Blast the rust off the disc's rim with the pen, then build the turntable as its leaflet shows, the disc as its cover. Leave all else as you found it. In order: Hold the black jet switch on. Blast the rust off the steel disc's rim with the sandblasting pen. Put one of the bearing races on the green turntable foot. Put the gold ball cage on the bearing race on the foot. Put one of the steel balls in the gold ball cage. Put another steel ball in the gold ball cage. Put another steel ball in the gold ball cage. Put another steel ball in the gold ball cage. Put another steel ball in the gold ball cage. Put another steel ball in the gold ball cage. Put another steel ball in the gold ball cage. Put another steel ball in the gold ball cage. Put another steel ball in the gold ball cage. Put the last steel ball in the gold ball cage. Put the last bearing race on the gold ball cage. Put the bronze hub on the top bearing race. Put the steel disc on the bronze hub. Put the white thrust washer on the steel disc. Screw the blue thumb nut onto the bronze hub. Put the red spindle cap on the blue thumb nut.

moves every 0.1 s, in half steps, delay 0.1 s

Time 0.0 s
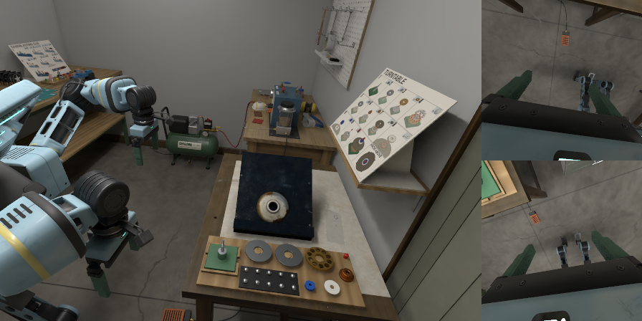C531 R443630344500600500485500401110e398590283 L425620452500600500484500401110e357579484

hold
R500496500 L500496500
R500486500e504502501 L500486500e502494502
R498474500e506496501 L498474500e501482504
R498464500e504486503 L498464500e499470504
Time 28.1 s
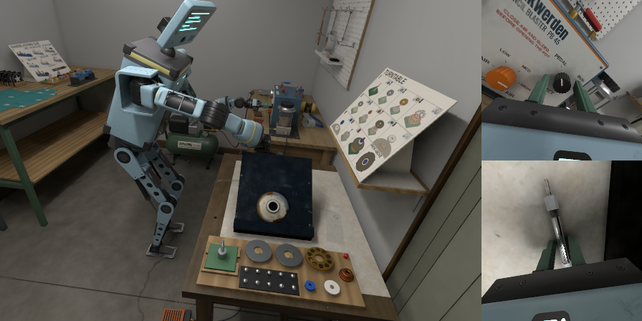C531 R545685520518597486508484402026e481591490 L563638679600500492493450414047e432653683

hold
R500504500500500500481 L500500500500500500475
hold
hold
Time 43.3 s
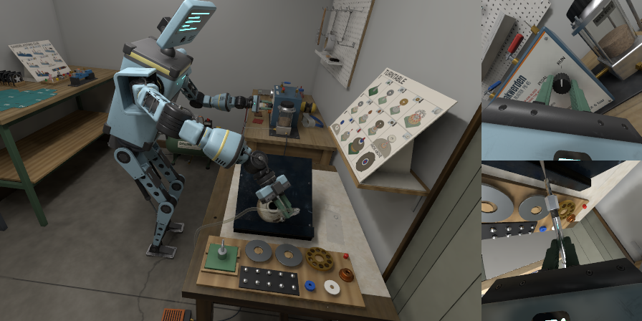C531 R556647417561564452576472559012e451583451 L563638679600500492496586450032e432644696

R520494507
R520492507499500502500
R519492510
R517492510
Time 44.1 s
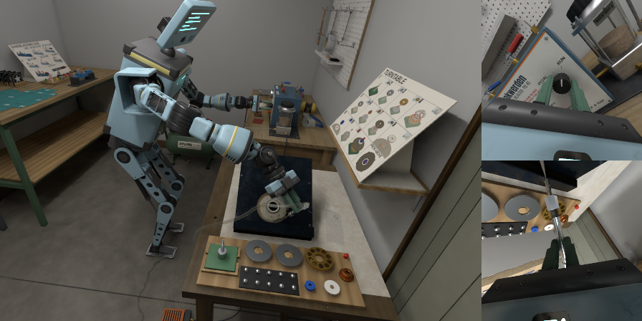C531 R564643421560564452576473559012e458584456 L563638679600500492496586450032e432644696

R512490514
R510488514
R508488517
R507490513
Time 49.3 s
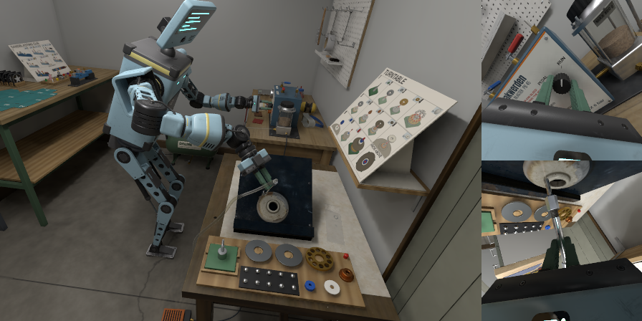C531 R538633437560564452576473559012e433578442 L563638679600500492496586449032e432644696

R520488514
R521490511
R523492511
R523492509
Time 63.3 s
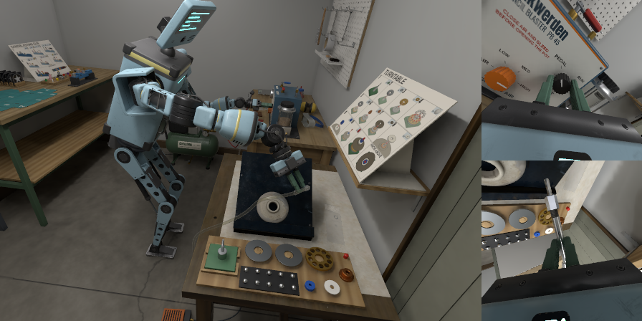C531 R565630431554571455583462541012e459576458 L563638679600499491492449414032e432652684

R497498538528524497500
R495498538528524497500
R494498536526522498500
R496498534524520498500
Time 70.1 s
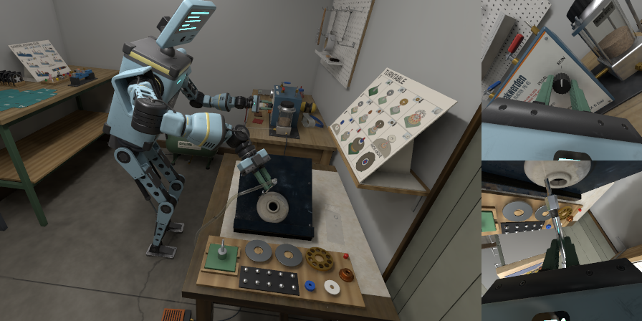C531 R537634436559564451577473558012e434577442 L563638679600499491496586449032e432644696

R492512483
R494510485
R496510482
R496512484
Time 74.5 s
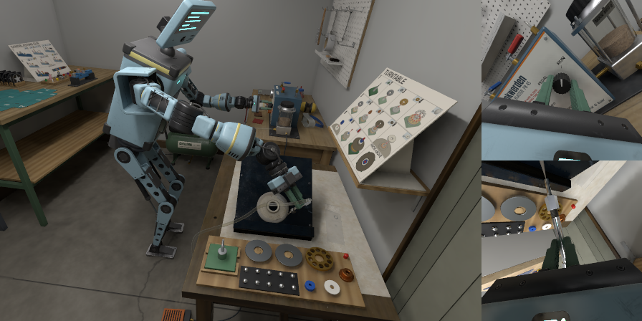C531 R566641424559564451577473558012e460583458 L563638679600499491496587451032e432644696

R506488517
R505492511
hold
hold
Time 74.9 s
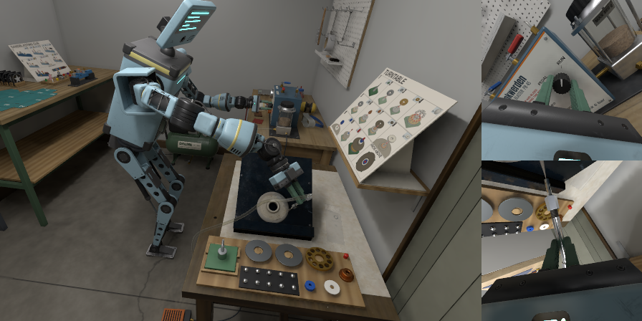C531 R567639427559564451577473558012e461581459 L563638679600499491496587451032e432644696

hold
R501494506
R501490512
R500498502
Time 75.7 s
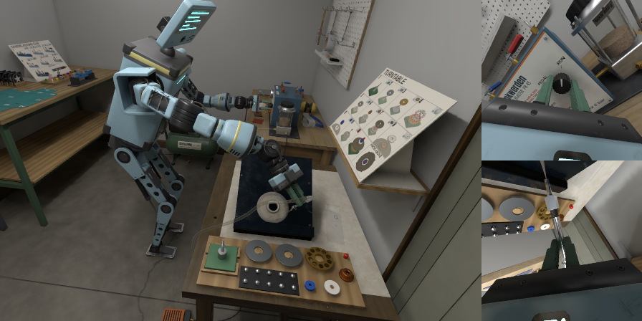C531 R566640425559564451577473558012e460581459 L563638679600499491496587451032e432644696

R487514480
R483514481
R481514482
R479514482
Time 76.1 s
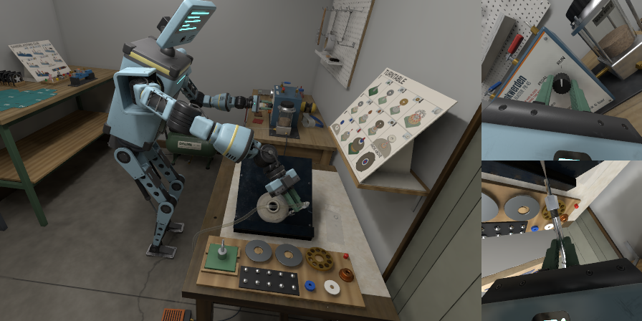C531 R563643420559564451577473558012e458583457 L563638679600499491496587451032e432644696

R479512489
R477510491
R480506493
R478506493
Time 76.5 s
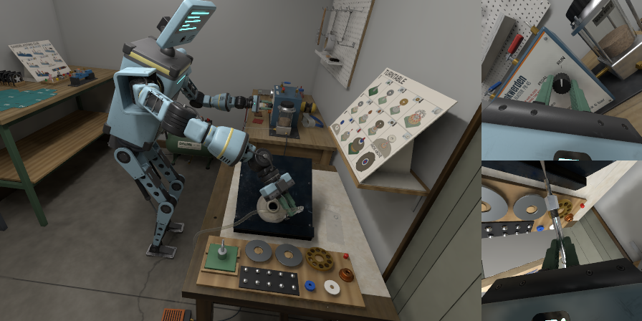C531 R558646418559564451577473558012e454583454 L563638679600499491496587451032e432644696

R476506493
R472504494
R473502498
R471502501
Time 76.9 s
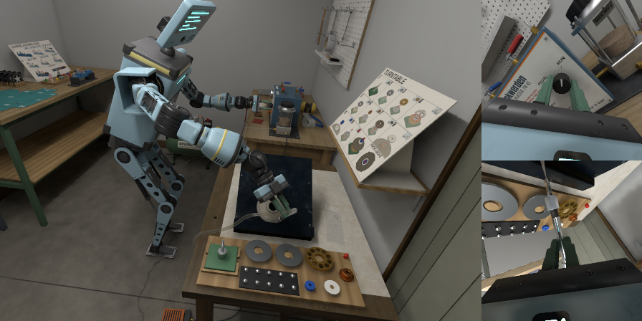C531 R553647417559564451577473558012e449583450 L563638679600499491496587451032e432644696

R472500503
R470498505
R471496507
R473496508
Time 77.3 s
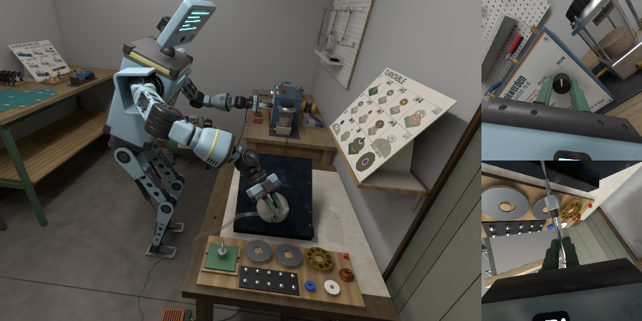C531 R547647417559564451577473558012e443582446 L563638679600499491496587451032e432644696

R476494512e477488489
R479492513e481492490
R479492513e475496490
R481492515e477496491
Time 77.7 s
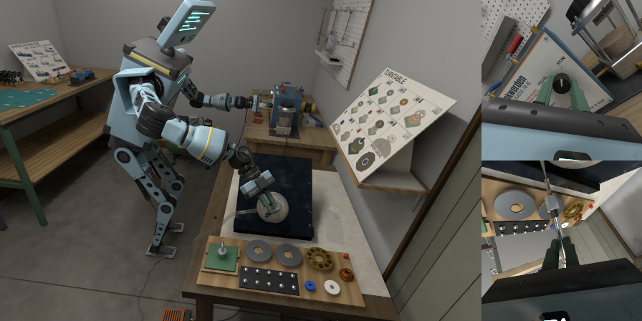C531 R541645420559564451577473558012e437581443 L563638679600499491496587451032e432644696

R485488516
R488488517
R488490517
R490488519
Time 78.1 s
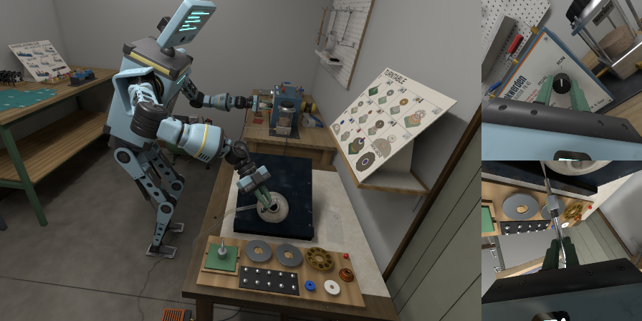C531 R537643423559564451577473558012e433580442 L563638679600499491496587451032e432644696

R492486518
R494486520
R494488520
R496486519
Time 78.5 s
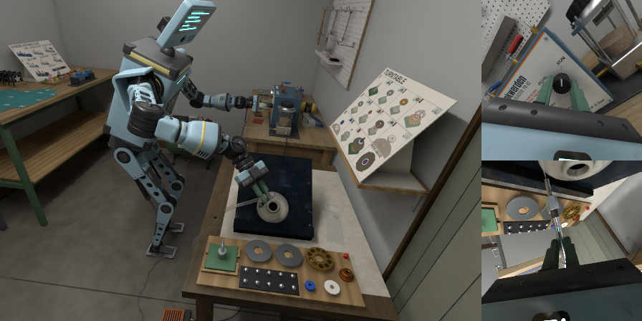C531 R536640427560564451577473558012e431580441 L563638679600499491496587451032e432644696

R501486520
R503486522
R505486521
R507486519
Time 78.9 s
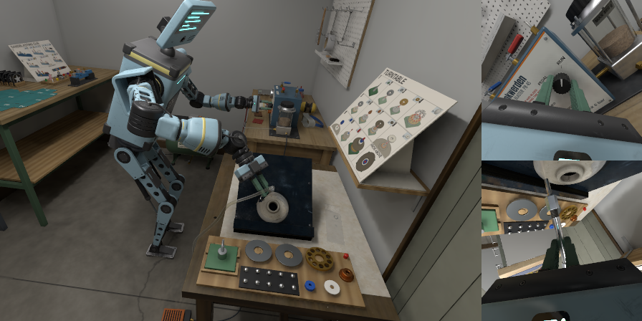C531 R535637432559564451577473558012e431579441 L563638679600499491496587451032e432644696

R509486520
R510486518
R512486518
R514488517
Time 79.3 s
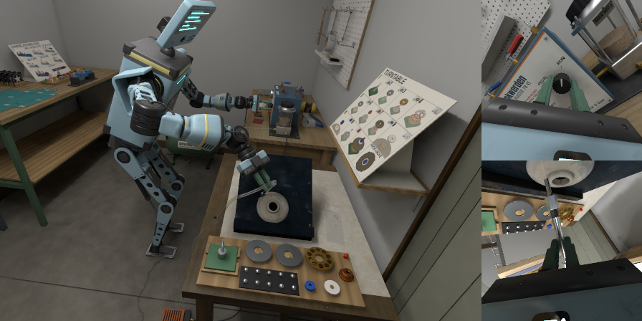C531 R537634436559564451577473558012e433578442 L563638679600499491496587451032e432644696

R516488517
R518488514
R520488514
R522490513
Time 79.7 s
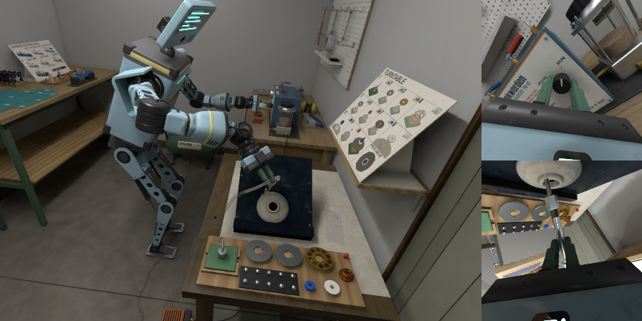C531 R541631439559564451577473558012e436577443 L563638679600499491496587451032e432644696

R521492511
R521494509
R520494506
R520496506
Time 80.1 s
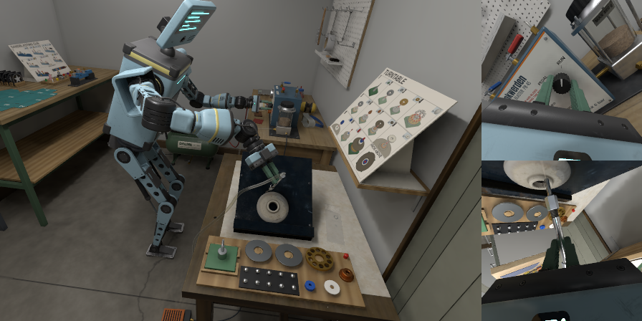C531 R545629442559564451577473558012e440576445 L563638679600499491496587451032e432644696

R519496504e517490510
R519498504
R519496502
R520500499
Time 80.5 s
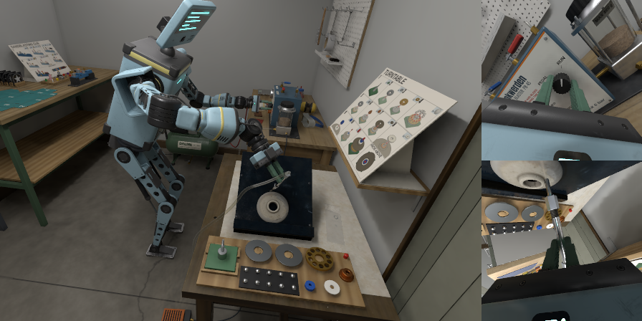C531 R549629442559564451577473558012e444575447 L563638679600499491496587451032e432644696

R520498499
R504502493
R485502487
R476504487
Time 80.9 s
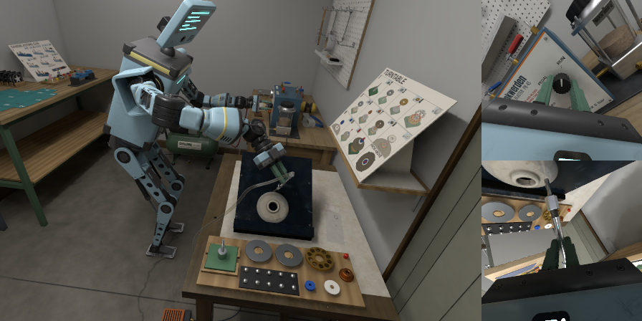C531 R551629441559564451577473558012e447575449 L563638679600499491496587451032e432644696

R478502495
R481504498
R481504498
R480504494
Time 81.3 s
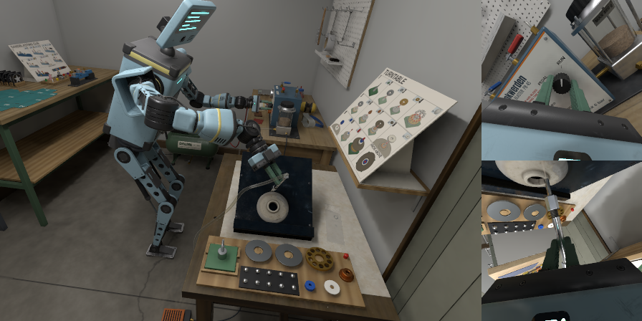C531 R547629440560564451577473558012e442575446 L563638679600499491496587451032e432644696

R480506494
R479508491
R479512489
R478514485
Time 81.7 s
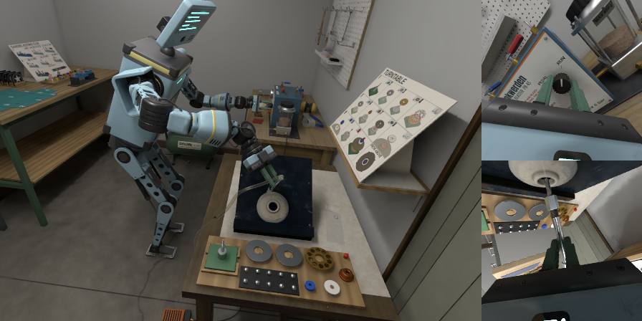C531 R542631438560564451577473558012e438576444 L563638679600499491496587451032e432644696

R480514484
R483514479
R487516479
R490518476
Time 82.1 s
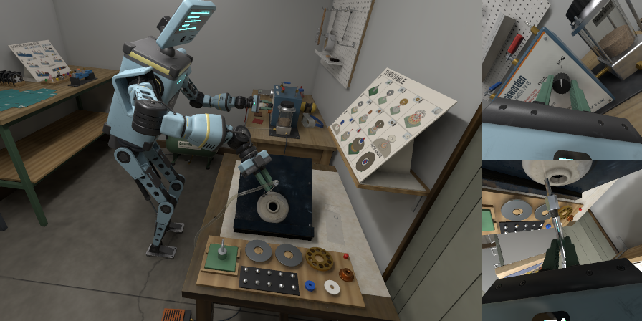C531 R538634434559564451577473558012e434578442 L563638679600499491496587451032e432644696

R492518475
hold
R499504494
hold
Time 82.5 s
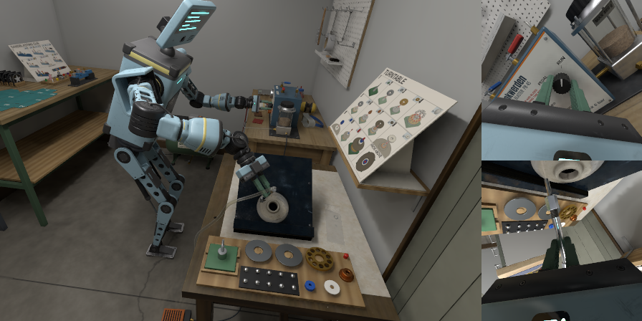C531 R537637430559564451577473558012e432579441 L563638679600499491496587451032e432644696

R500500500
R500500500
R500506492
R502512483
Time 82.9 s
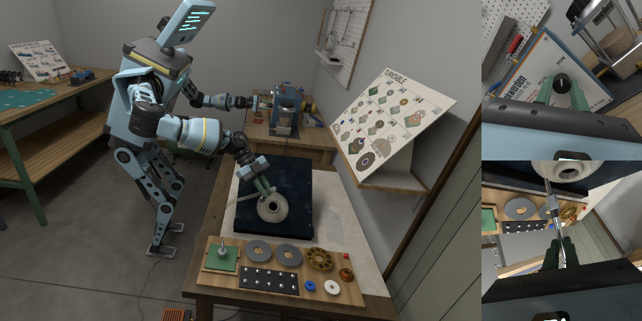C531 R537637430560564451577473558012e432579441 L563638679600499491496587451032e432644696

R503516477
R505514478
R507516480
R511516479e514496505
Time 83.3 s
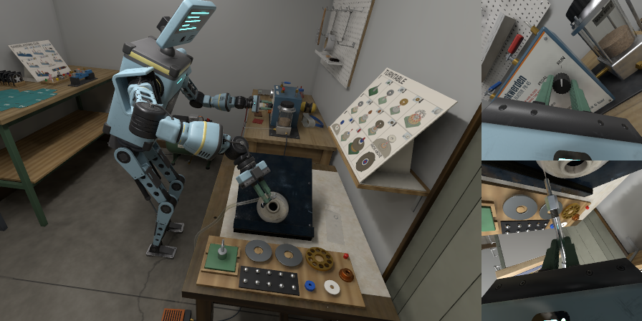C531 R537640426559564451577473558012e432580441 L563638679600499491496587451032e432644696

R515516476
R521514476
R533516476
R548516476
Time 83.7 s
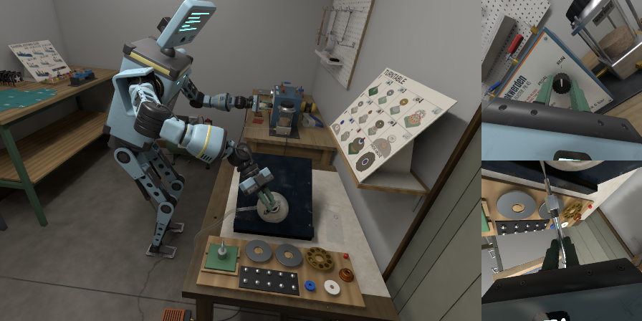C531 R541644420559564451577473558012e436580443 L563638679600499491496587451032e432644696

R557510482
R562502491
R552494502
R537492508
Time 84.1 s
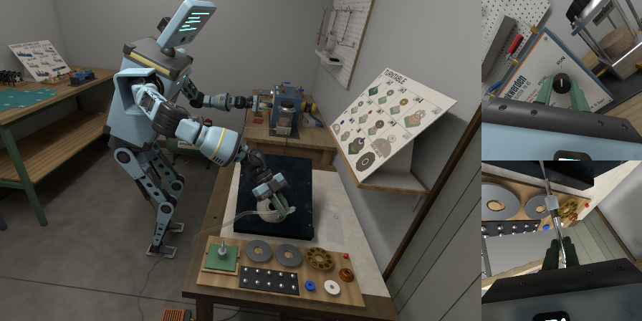C531 R553645417559564451577473558012e448582449 L563638679600499491496587451032e432644696

R529490510
R525492510
R528488516
R532482523
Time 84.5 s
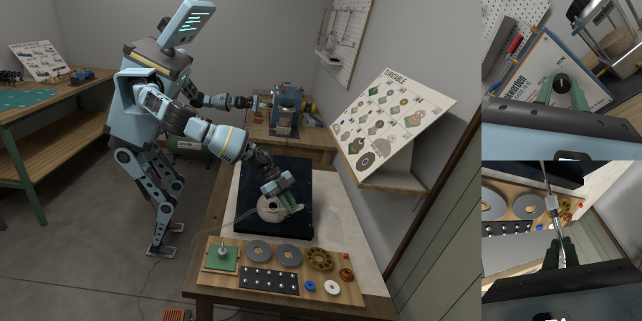C531 R560644419559564451577473558012e454582453 L563638679600499491496587451032e432644696

R527480528
R519478528
R513480528
R510482526e508484508
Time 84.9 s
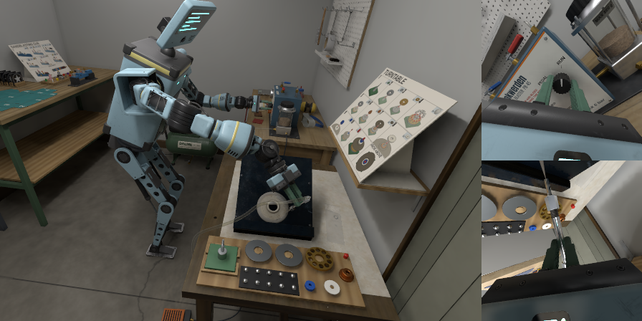C531 R565639425559564451577473558012e458581457 L563638679600499491496587451032e432644696

R500492508
R491502488
R484516477
R489516478
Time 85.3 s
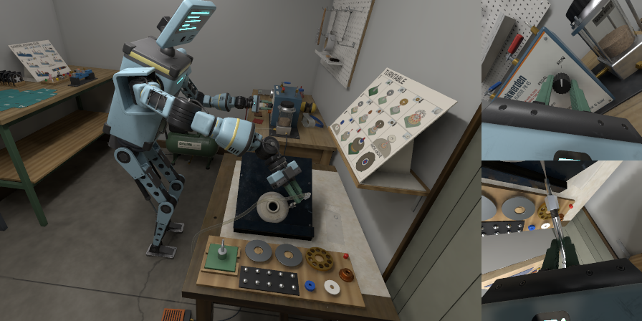C531 R564638426559564451577473558012e458579457 L563638679600499491496587451032e432644696

R491516481
R491516481
R486514483
R480512484
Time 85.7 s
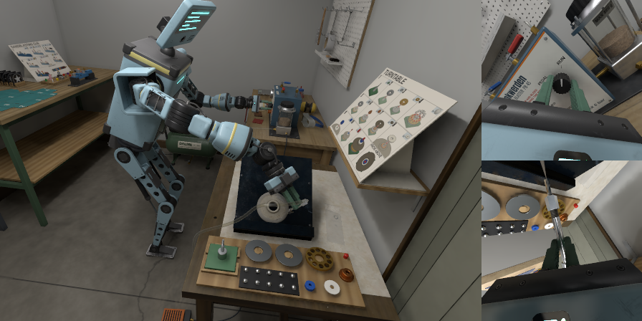C531 R562642422559564451577473558012e457581456 L563638679600499491496587451032e432644696

R477508489
R478504493
R477506491
R479510491
